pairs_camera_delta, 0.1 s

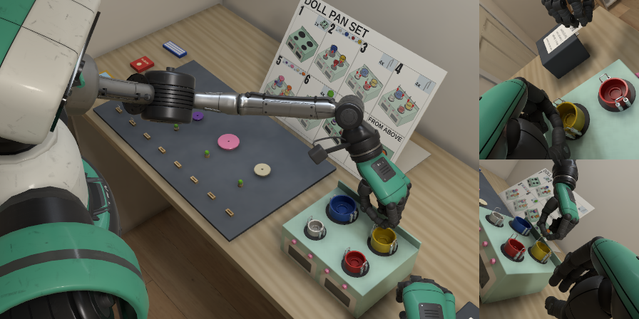R 271 242 1013, 4 25 97, 7 -97 25, 12, tips 15 33 124, 21 60 125, 4 61 125, -12 61 122, -28 63 109. L 257 117 1160, 2 73 68, -66 -50 56, 0, tips 18 -41 106, 19 -52 108, 6 -44 72, -9 -41 64, -21 -40 57. Base. Camera 1029, 0 -70 -71

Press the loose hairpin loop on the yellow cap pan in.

R: position x=+0 y=+0 z=+0 thumb thumb_x=+0 thumb_y=+0 thumb_z=+0 index index_x=+0 index_y=+0 index_z=+0 middle middle_x=+0 middle_y=+0 middle_z=+0 ring ring_x=+0 ring_y=+0 ring_z=+0 little little_x=+0 little_y=+1 little_z=+0 | L: position x=+0 y=-1 z=+0 rotation rx=+1.5 ry=+0.7 rz=+1.4 thumb thumb_x=+0 thumb_y=-2 thumb_z=-1 index index_x=+0 index_y=+3 index_z=-1 middle middle_x=+0 middle_y=+0 middle_z=-3 ring ring_x=-1 ring_y=+0 ring_z=-3 little little_x=+0 little_y=+1 little_z=-1
